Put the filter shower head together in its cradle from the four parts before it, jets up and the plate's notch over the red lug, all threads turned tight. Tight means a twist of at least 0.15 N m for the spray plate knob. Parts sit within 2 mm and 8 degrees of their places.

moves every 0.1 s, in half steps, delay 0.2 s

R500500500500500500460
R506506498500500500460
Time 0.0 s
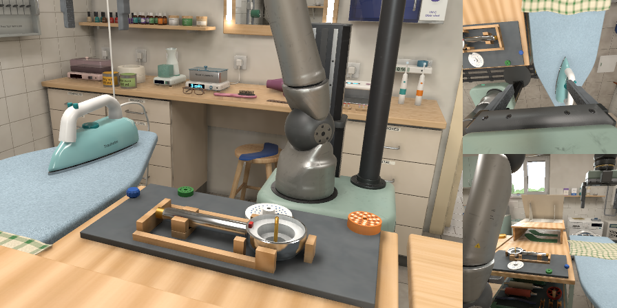C520 R437513454500600500406500533110e521478477

R514516495500500500460
R527532489500500500478
R541552482
R555564479
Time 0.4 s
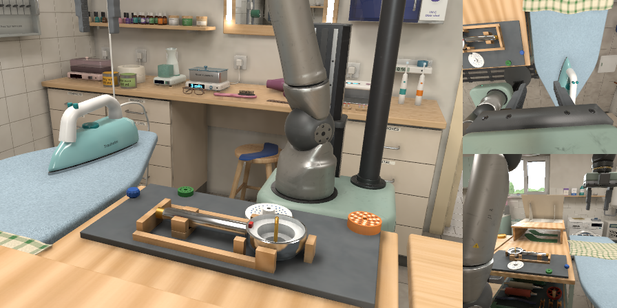C520 R440517453500600500406500533048e525476478

R561570477
R563574477
R563574475
R563574475
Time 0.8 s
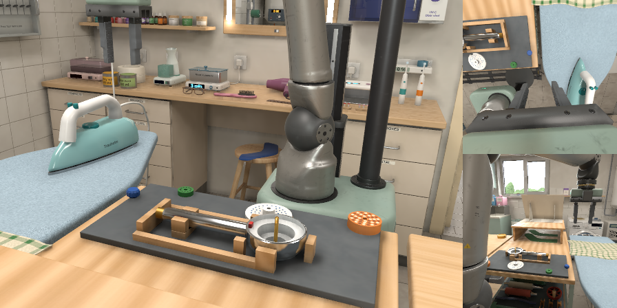C520 R451531449500600500406500533048e534474481

R561574477
R561574475
R561574475
R559576477
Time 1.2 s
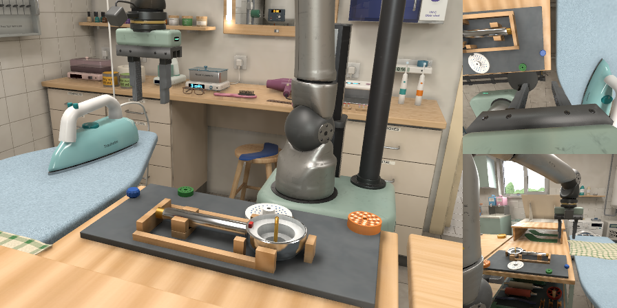C520 R465548443500600500406500533048e543473485

R553578481
R541578484
R527578489
R512566495
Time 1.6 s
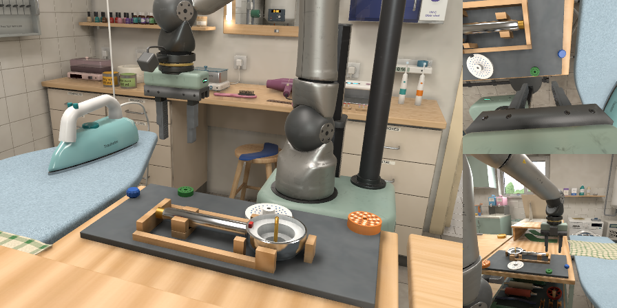C520 R477565439500600500406500533048e546473487

R504546498
R502524500
hold
R500500500
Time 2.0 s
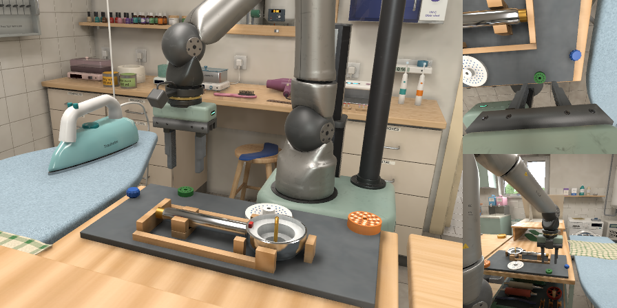C520 R480578437500600500406500533048e543473484

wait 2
R500506500
R500518500
R500530500
R500542500
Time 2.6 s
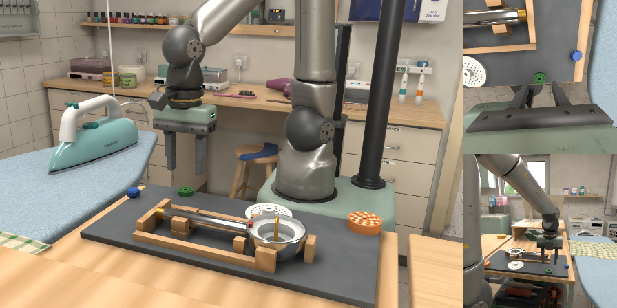C520 R480578437500600500406500533048e542473484

R500540500
R500530500
R500516500
hold
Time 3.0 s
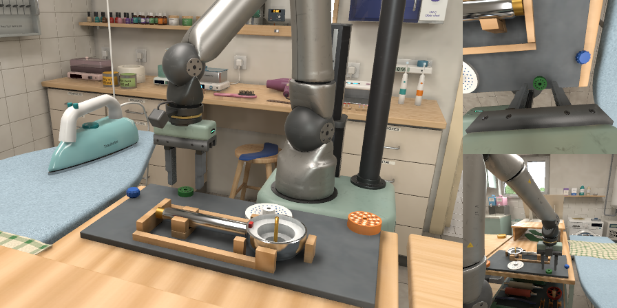C520 R480587437500600500406500533048e538474480

R500500500
R500500500500500500479
hold
R500500500
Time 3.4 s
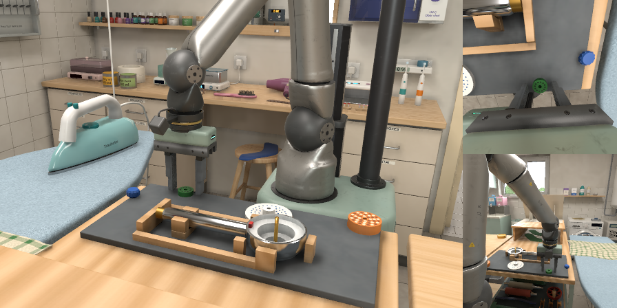C520 R480589437500600500406500533048e537474480

hold
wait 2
R500486500
R500468500
R502444498
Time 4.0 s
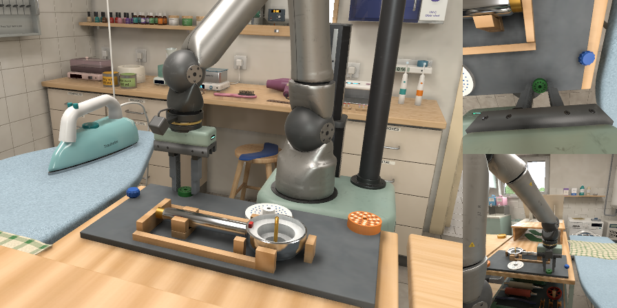C520 R480588437500600500406500533030e538474480

R506426492
R521430473
R537446454
R552470435
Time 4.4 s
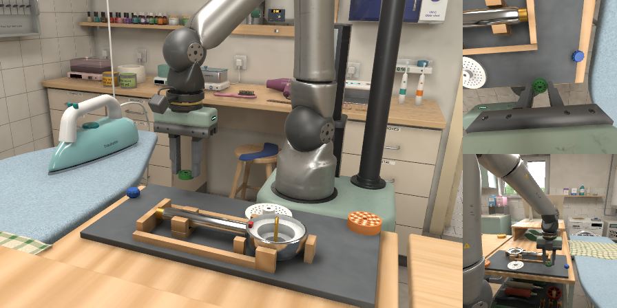C520 R481577437500600500406500533030e543473484

R560488425
R564498421
R564500419
R564502419
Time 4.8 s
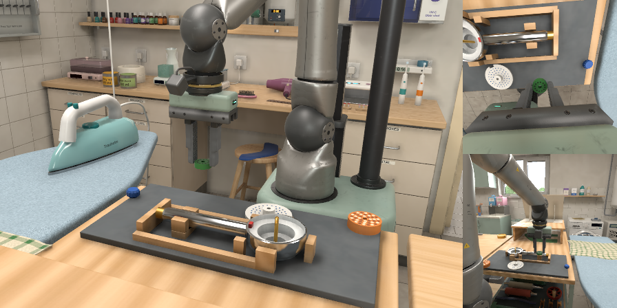C520 R491569423500600501406500533030e546473485

R564502419
R564500421
R562500421
R556502429
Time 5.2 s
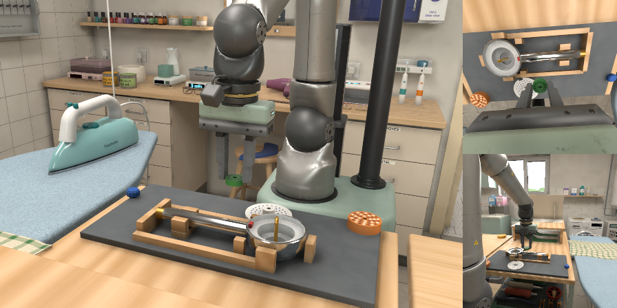C520 R506569405500600501406500533030e543474479

R547506442
R530514464
R513520483
R502514496
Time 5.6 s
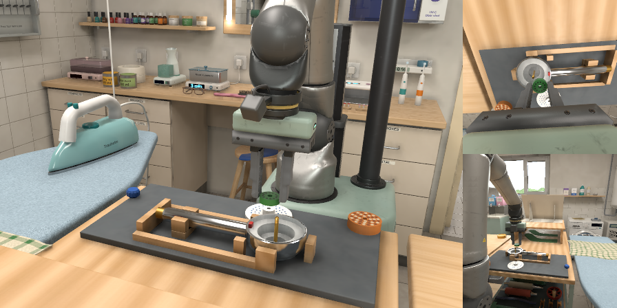C520 R518570390500600500406500533030e540475470

R500506500
hold
hold
R500506500
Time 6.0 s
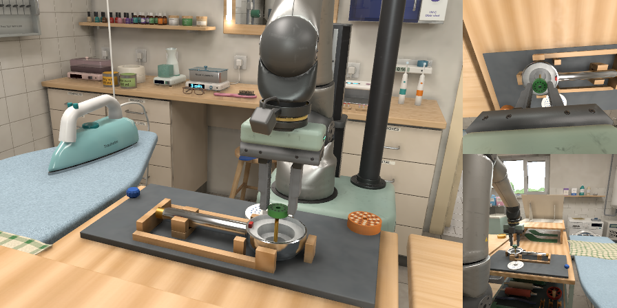C520 R520573388500600500406500533030e539476467

R498512500
R498518500
R500522500
R500530500
R500536500
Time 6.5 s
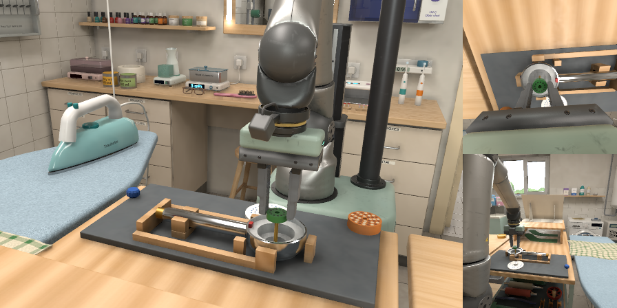C520 R519576388500600500406500533030e538476466

R500534500
R500528500
R500522500
R500516500
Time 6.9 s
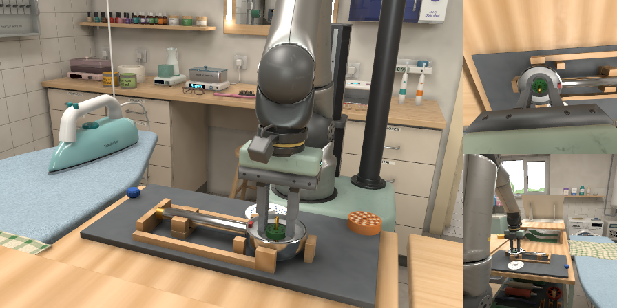C520 R519583388500600500406500533030e536477462

R500508500
R500502500500500500510
hold
R500500500500500500496
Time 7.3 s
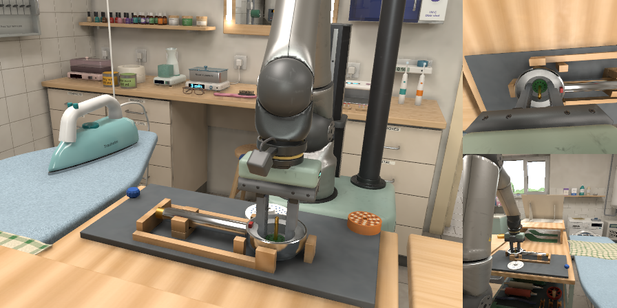C520 R519586388500600500406500533034e536478461

hold
hold
hold
hold
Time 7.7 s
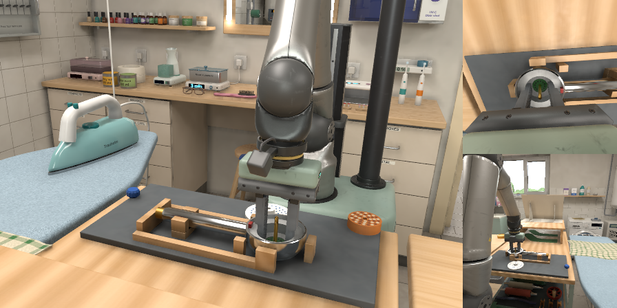C520 R519586388500600500406500533032e536478461

R500484500
R500466500
R502446500
R508434502
R529448516
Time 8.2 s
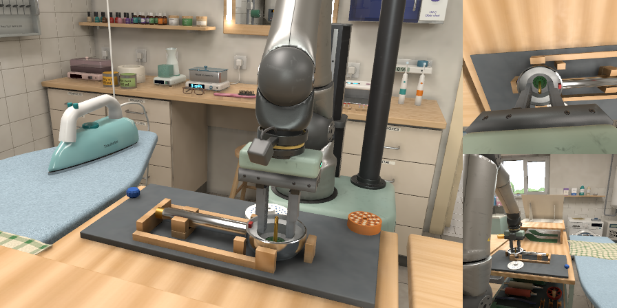C520 R519579387500600500406500533032e538477464

R553474527500500500540
R576494538
R592502547
R595506549
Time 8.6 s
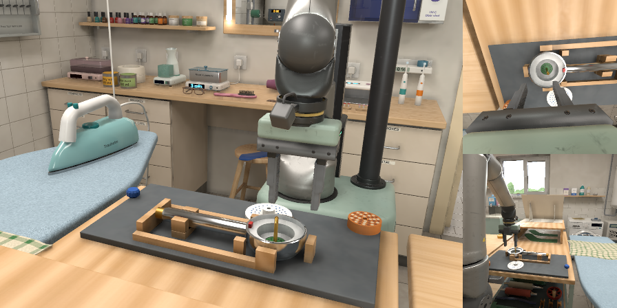C520 R530572393500600500406500533072e544474474

R594508547
R588516543
R578526538
R555528527
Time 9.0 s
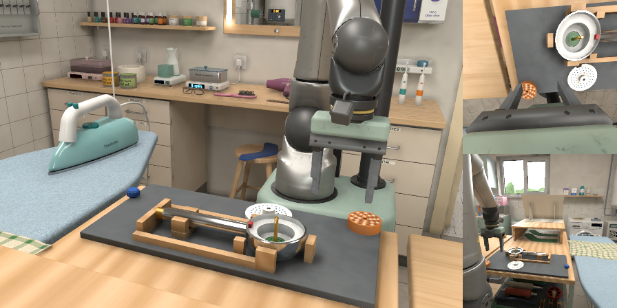C520 R549573402500600500406500533072e550473482

R531520518
R514510507
hold
hold
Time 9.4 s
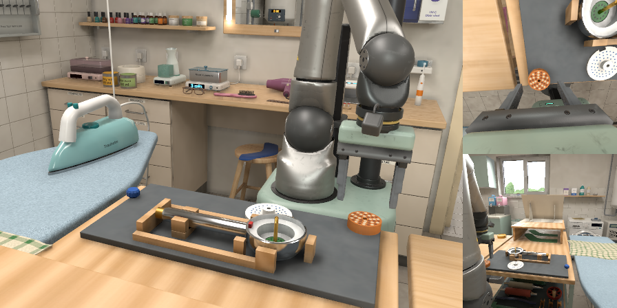C520 R559579408500600500406500533072e552473485

R500500500
R500502500
R500508500
R500516500
R500528500
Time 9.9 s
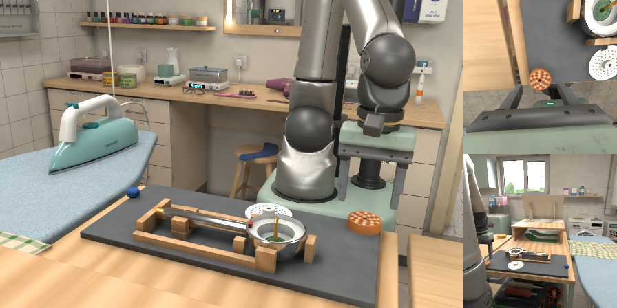C520 R560579407500600500406500533072e552473484

R500534500
R498528500
R498518500
R500510500
